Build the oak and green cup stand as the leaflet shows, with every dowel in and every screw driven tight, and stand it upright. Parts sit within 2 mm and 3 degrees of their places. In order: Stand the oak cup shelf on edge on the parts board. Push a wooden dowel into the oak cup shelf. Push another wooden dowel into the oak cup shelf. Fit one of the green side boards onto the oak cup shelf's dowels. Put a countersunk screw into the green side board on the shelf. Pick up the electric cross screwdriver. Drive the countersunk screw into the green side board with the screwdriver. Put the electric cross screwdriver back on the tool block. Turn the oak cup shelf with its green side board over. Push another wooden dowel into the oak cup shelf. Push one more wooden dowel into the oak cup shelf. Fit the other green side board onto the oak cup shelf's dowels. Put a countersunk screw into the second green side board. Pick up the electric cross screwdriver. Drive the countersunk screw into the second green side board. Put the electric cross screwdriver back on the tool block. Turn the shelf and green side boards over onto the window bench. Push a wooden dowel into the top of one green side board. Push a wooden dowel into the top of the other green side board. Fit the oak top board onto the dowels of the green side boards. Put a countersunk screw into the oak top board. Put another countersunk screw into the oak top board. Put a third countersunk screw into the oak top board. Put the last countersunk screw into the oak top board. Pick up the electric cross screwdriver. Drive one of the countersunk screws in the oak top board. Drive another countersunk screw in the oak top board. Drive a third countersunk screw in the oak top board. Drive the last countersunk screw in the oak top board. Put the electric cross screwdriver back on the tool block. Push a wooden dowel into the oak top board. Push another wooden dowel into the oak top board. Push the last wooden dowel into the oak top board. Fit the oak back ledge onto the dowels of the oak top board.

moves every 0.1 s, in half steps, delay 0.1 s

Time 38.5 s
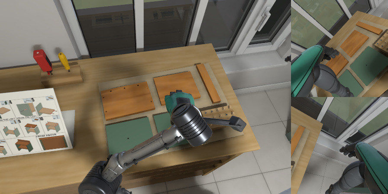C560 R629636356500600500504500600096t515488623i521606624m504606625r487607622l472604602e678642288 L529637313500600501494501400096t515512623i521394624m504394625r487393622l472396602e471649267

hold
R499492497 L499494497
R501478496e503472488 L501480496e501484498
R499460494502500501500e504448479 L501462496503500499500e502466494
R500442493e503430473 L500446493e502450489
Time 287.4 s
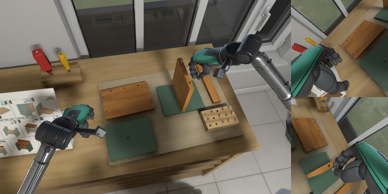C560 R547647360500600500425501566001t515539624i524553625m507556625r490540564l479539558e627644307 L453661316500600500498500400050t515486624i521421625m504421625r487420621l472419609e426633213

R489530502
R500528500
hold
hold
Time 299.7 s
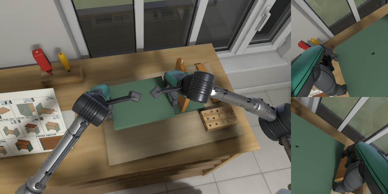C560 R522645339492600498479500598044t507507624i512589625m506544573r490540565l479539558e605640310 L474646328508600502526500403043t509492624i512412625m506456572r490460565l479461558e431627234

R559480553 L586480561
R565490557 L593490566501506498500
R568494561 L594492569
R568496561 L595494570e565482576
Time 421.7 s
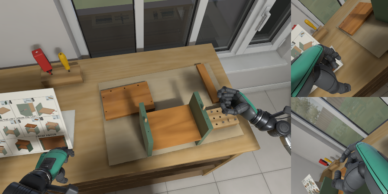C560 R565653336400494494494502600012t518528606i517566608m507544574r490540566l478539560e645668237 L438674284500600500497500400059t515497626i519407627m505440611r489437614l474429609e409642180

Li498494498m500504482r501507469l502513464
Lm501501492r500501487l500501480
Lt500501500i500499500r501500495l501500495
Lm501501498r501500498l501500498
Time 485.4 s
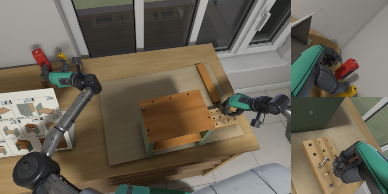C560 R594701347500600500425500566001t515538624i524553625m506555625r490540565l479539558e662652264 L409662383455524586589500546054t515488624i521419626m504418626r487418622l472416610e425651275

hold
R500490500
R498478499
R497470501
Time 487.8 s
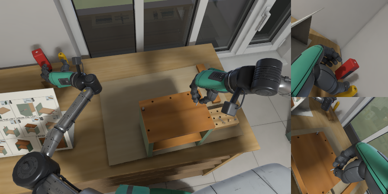C560 R540634326501600500425501566000t515538624i524553625m506555625r490540565l479539558e633623294 L409662383455524586589500546054t515488624i521419626m504418626r487418622l472416610e425650275

R401524461e428482527
R400528459e428482522
R404528461
R412528463
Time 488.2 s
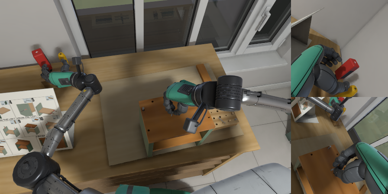C560 R520638317501600500425501566000t515538624i524553625m506555625r490540565l479539558e619620300 L409662383455524586589500546054t515488624i521419626m504418626r487418622l472416610e425651275

R427534469
R455540480
R481544492
R497528498i499499500
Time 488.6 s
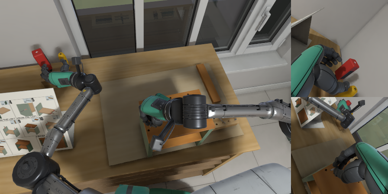C560 R505644311501600500425501566000t515538624i524553625m506555625r490540565l479539558e606619302 L409662383455524586589500546054t515488624i521419626m504418626r487418622l472416610e425651275

R503510499
hold
R500500500
hold
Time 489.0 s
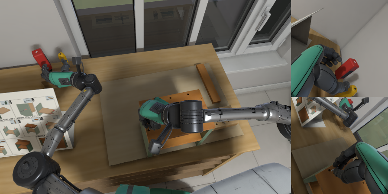C560 R504649311500600500425500566001t515538624i523553626m506555625r490540565l479539558e606621303 L409662383455524586589500546054t515488624i521419626m504418626r487418622l472416610e425651275

R497502501
R496504499
R496506499
R498508499
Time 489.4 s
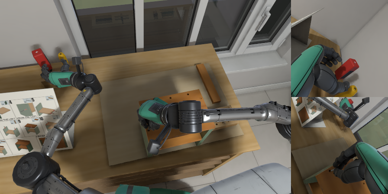C560 R504650311500600500425500566001t515538624i523553626m506555625r490540565l479539558e606622303 L409662383455524586589500546054t515488624i521419626m504418626r487418622l472416610e425651275

R498508499
R500508500
R500508500
R501508498
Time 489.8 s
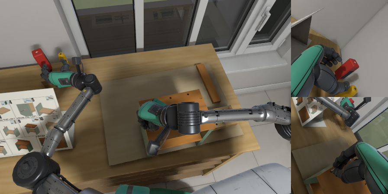C560 R503652311500600500425500566001t515538624i523553626m506555625r490540565l479539558e605622303 L409662383455524586589500546054t515488624i521419626m504418626r487418622l472416610e425651275

hold
R502502501
R502500501
hold
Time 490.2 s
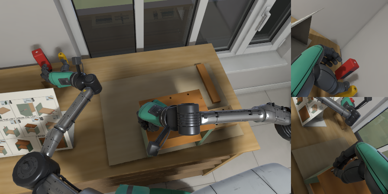C560 R503653311500600500425500566001t515538624i523553626m506555625r490540565l479539558e606623303 L409662383455524586589500546054t515488624i521419626m504418626r487418622l472416610e425651275

hold
R500506500
R501512498
R503516499
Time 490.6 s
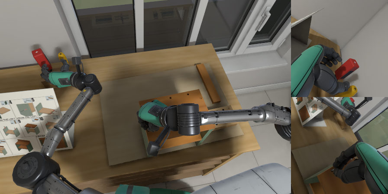C560 R503654311500600500425500566001t515538624i523553626m506555625r490540565l479539558e606623303 L409662383455524586589500546054t515488624i521419626m504418626r487418622l472416610e425651275

R503514499t500501500
R501510498t500501500i500499500
Rt500499500i500501500m500501500
Ri500502500m500502500
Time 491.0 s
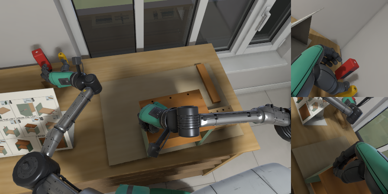C560 R504656311500600500425500566001t515538624i524553626m506555625r490540565l479539558e606625303 L409662383455524586589500546054t515488624i521419626m504418626r487418622l472416610e425651275

Rt500498500i500503500m500503500
Rt500497500i500503500m500503500
Rt500494500i500508500m500506500
Rt500496500r500500501l500500501
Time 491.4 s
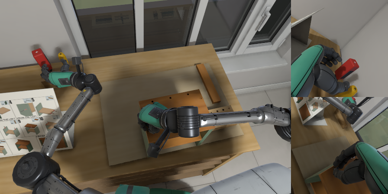C560 R504656311500600500425500566006t515535624i524556626m506558625r490540565l479539558e606625303 L409662383455524586589500546054t515488624i521419626m504418626r487418622l472416610e425651275

Rt500497500
hold
R503496499
R509476501
R522458507e516478494
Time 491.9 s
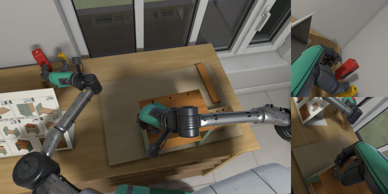C560 R504656311500600500425500566015t515532624i524562626m506562625r491540566l479539559e606625303 L409662383455524586589500546054t515488624i521419626m504418626r487418622l472416610e425651275

R554458516
R583466526
R602472531
R606474531
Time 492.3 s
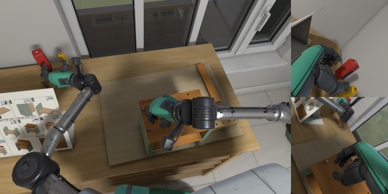C560 R514648314500600500425500566016t515532624i524563626m506563625r491540566l479539559e616623301 L408662383455524586589500546054t515488624i521419626m504418626r487418622l472416610e425650275

R606476531
R605476530
R602484531e575514458
R598494529e570514455
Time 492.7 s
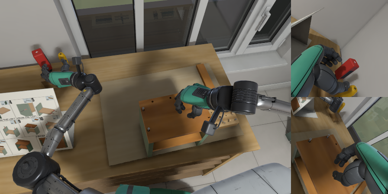C560 R536643321500600500425499566016t515532624i524563626m506563625r491540566l479539559e634626295 L409662383455524586589500546054t515488624i521419626m504418626r487418622l472416610e425650275

R594512528e564520453
R590528528
R583546526
R578562523
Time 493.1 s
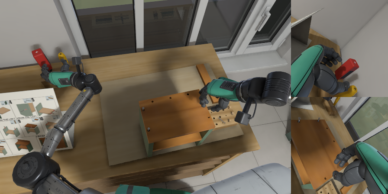C560 R556645327500600500425500566016t515532624i524563626m506563625r491540566l479539559e648631285 L409662383455524586589500546054t515488624i521419626m504418626r487418622l472416610e425650275

R575574521
R572580521
R572582521
R572584521
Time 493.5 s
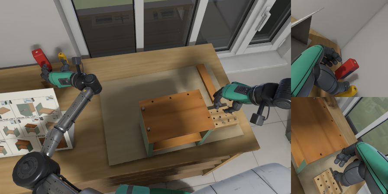C560 R570657331500600500425500566016t515532624i524563626m506563625r491540566l479539559e658639273 L409662383455524586589500546054t515488624i521419626m504418626r487418622l472416610e425650275

R572584521
R571584520e521514454
R572582521e519510457
R572582521e514510464
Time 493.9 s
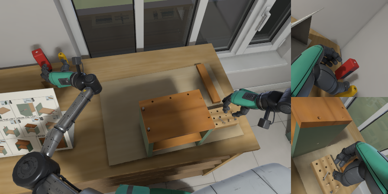C560 R586677337500600500425500566016t515532624i524563626m506563625r491540566l479539559e664644263 L409662383455524586589500546054t515488624i521419626m504418626r487418622l472416610e425650275

R572584521
R566576519
R543550511
R517518504
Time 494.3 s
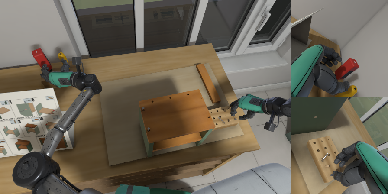C560 R601694341500600500425500566016t515532624i524563626m506563625r491540566l479539559e666646256 L409662383455524586589500546054t515488624i521419626m504418626r487418622l472416610e425651275

hold
hold
hold
hold
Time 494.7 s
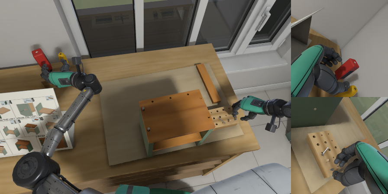C560 R603697342500600500425500566016t515532624i524563626m506563625r491540566l479539559e666647255 L409662383455524586589500546054t515488624i521419626m504418626r487418622l472416610e425650275

R500498500
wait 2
R500498500
R500498500
hold
R500508500
R500526500
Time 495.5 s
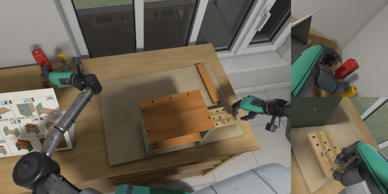C560 R603696342500600500425500566016t515532624i524563626m506563625r491540566l479539559e666647255 L409662383455524586589500546054t515488624i521419626m504418626r487418622l472416610e425651275

R500538500
R500536500
R500524500
hold
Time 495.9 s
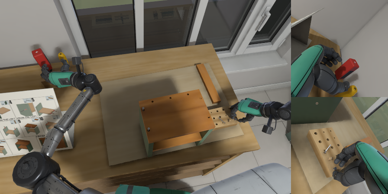C560 R603703342500600500425500566016t515532624i524563626m506563625r491540566l479539559e666648256 L409662383455524586589500546054t515488624i521419626m504418626r487418622l472416610e425651275

hold
hold
Rt500505500i500494499m500496500
hold
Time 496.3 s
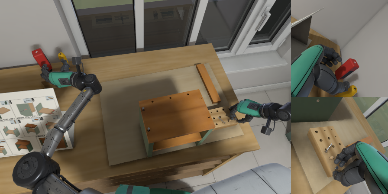C560 R603704342500600500425500566016t515532624i524563626m506563625r491540566l479539559e666649256 L409662383455524586589500546054t515488624i521419626m504418626r487418622l472416610e425651275

Ri500494500m500496500
Rt500504500i500496500m500495500
Rt500504500i500496500
Rt500504500i500495500m500495500
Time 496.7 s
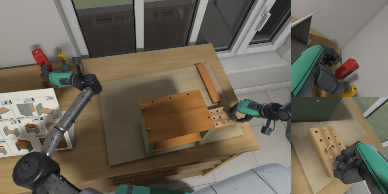C560 R603704342500600500425500566005t515537624i524556626m506558625r491540566l479539559e666649256 L409662383455524586589500546054t515488624i521419626m504418626r487418622l472416610e425651275

Ri500496500m500495500
Rt500501500i500500499m500500499
Rm500501499r500500499
Rl500500499
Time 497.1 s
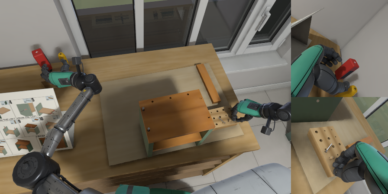C560 R603704342500600500425500566000t515538625i524552626m506554626r491540566l479539559e666649256 L409662383455524586589500546054t515488624i521419626m504418626r487418622l472416610e425651275

Ri500501500
R500498500t501502499i500499500m500499500
R500494500
R500486500t500502499
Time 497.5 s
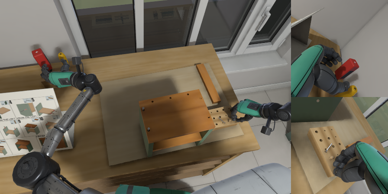C560 R603704342500600500425500566001t515539625i524554625m506555625r491540565l479539558e666649256 L409662383455524586589500546054t515488624i521419626m504418626r487418622l472416610e425651275

R500480500
R500480500t500501500
R498484499
hold
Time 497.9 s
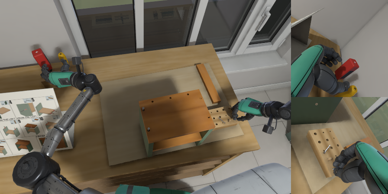C560 R603701342500600500425500566000t515539624i524554625m506555625r491540565l479539558e666648256 L409662383455524586589500546054t515488624i521419626m504418626r487418622l472416610e425651275

R500496500
hold
hold
R501508498
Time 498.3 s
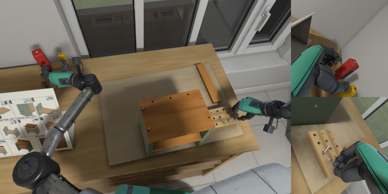C560 R603699342500600500425500566000t515539624i524553625m506555625r491540565l479539558e666648256 L409662383455524586589500546054t515488624i521419626m504418626r487418622l472416610e425651275

R501514498
R501518498
R500518500
R500514500
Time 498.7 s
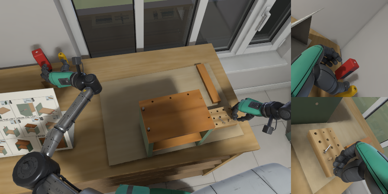C560 R603702342500600500425500566000t515539624i524553625m506555625r491540565l479539558e666648255 L409662383455524586589500546054t515488624i521419626m504418626r487418622l472416610e425651275

R500510500
R500506500
hold
R501500498
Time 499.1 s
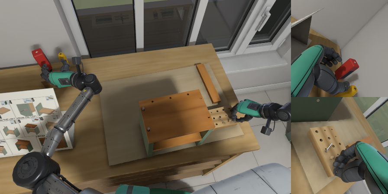C560 R603704342500600500425500566000t515539624i524553625m506555625r491540565l479539558e666649256 L409662383455524586589500546054t515488624i521419626m504418626r487418622l472416610e425650275

R500494500
R500488500
R500484500
R500482500
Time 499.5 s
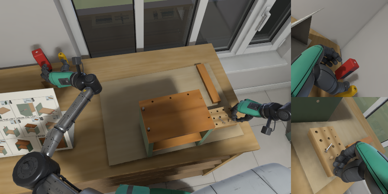C560 R603703342500600500425500566000t515539624i524553625m506555625r491540565l479539558e666649255 L409662383455524586589500546054t515488624i521419626m504418626r487418622l472416610e425651275

R500482500
R500488500
hold
hold
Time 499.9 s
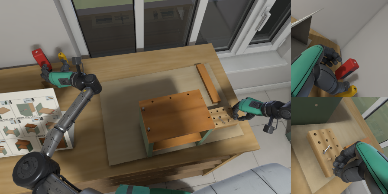C560 R603700342500600500425500566000t515539624i524553625m506555625r491540565l479539558e666648255 L409662383455524586589500546054t515488624i521419626m504418626r487418622l472416610e425651275

hold
R500488500
R498478499
R498472499
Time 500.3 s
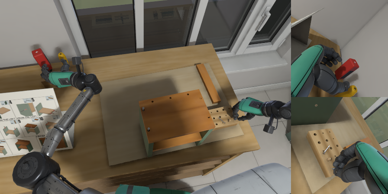C560 R603699342500600500425500566000t515539624i524553625m506555625r491540565l479539558e666648255 L409662383455524586589500546054t515488624i521419626m504418626r487418622l472416610e425651275

R500470500
R500458500
R495444497
R473432490e500482507
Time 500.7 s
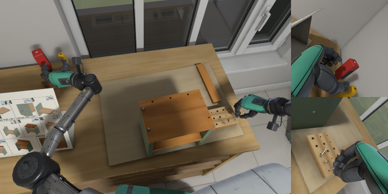C560 R603693342500600500425500566000t515539624i524553625m506555625r491540565l479539558e666646256 L409662383455524586589500546054t515488624i521419626m504418626r487418622l472416610e425651275

R452428483e496480517
R433426475e492482526
R426426471
R422424470
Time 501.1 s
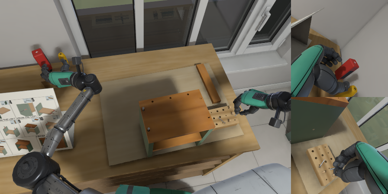C560 R595678339500600500425500567000t515539624i524553625m506555625r491540565l479539558e666643259 L409662383455524586589500546054t515488624i521419626m504418626r487418622l472416610e425650275

R423422471
R422424470
R422424470
R422426470
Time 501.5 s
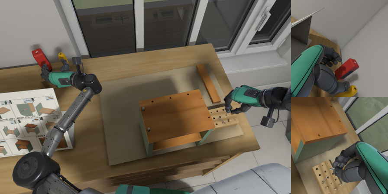C560 R579662332500600500425500567000t515539624i524553625m506555625r491540565l479539558e661639268 L409662383455524586589500546054t515488624i521419626m504418626r487418622l472416610e425651275

R423426471e461462556
R431438474
R443456477
R465492484
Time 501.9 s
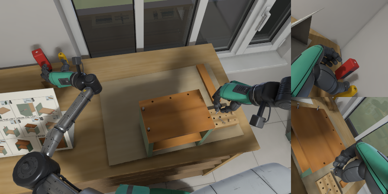C560 R563647326500600500425500566000t515539624i524553625m506555625r491540565l479539558e653632279 L409662383455524586589500546054t515488624i521419626m504418626r487418622l472416610e425651275

R486522493
R498524499
hold
R500500500
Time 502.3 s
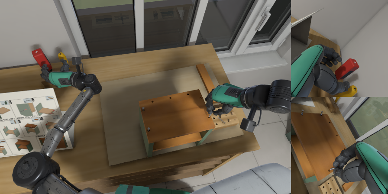C560 R558649324500600500425500566000t515539624i524553625m506555625r491540565l479539558e651633282 L409662383455524586589500546054t515488624i521419626m504418626r487418622l472416610e425651275

hold
hold
hold
R502504501
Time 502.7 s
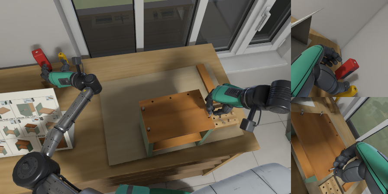C560 R558649324500600500425500566000t515539624i524553625m506555625r491540565l479539558e651633282 L409662383455524586589500546054t515488624i521419626m504418626r487418622l472416610e425651275

R502506501
R503508502
R502508501
R502508501
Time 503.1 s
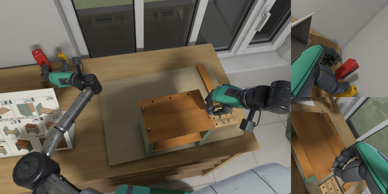C560 R558650324500600500425500566000t515539624i524553625m506555625r491540565l479539558e651633282 L409662383455524586589500546054t515488624i521419626m504418626r487418622l472416610e425651275

R500508500
R501508498
R499508497
hold
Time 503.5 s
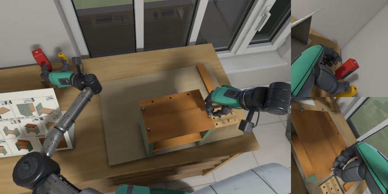C560 R558652324500600500425500566000t515539624i524553625m506555625r491540565l479539558e652634281 L409662383455524586589500546054t515488624i521419626m504418626r487418622l472416610e425651275

R500502500
hold
hold
R500506500
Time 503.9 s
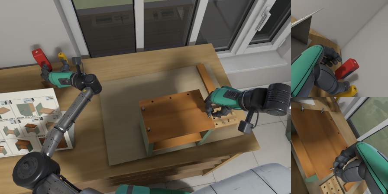C560 R558653324500600500425500566000t515539624i524553625m506555625r491540565l479539558e652634281 L409662383455524586589500546054t515488624i521419626m504418626r487418622l472416610e425651275

R498512499
R498516499
R499514497
R499508497t500499500i500502501m500501500
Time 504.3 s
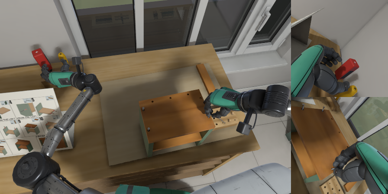C560 R558655324500600500425500566000t515539624i524553625m506555625r491540565l479539558e652635281 L409662383455524586589500546054t515488624i521419626m504418626r487418622l472416610e425651275

Rt500495500i500506501m500505500r500500501l500500501
Rt500493500i501508500m500507500
R500500500i500507500
Rt500496500
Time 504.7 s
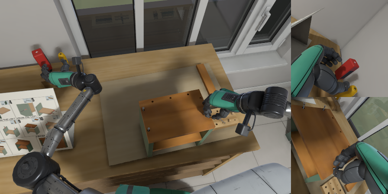C560 R558656324500600500425500566008t515535624i524558626m506559625r491540565l479539559e652636281 L409662383455524586589500546054t515488624i521419626m504418626r487418622l472416610e425651275

R500500500
hold
R500496500
R500478500
R502460501
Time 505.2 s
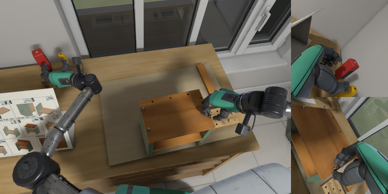C560 R558656324500600500425500566016t515531624i524562626m506562625r491540566l479539559e652636281 L409662383455524586589500546054t515488624i521419626m504418626r487418622l472416610e425651275

R508448503500494500500
R519446508500486500500
R538462518500472500500
R559480527500462500500e518506480
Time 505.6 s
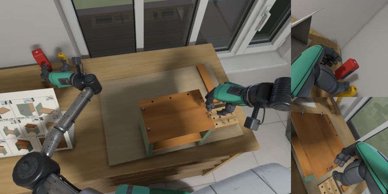C560 R560646325500600500422500563016t515531624i524562626m506562625r491540566l479539559e651633282 L409662383455524586589500546054t515488624i521419626m504418626r487418622l472416610e425651275

R568490531499456502500
R565492528499458502500
R538496518500472500500
R513498506
